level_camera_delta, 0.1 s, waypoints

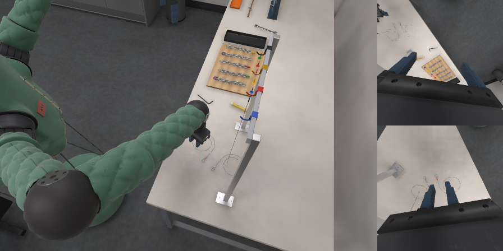R 27 872 468, 0 100 0, -73 0 68, 26. L -73 513 824, 0 100 0, -40 0 92, 110. Camera 1079, 0 85 53, 100 0 0

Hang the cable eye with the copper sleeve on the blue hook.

R531568518501498499500 L499500500500500500500
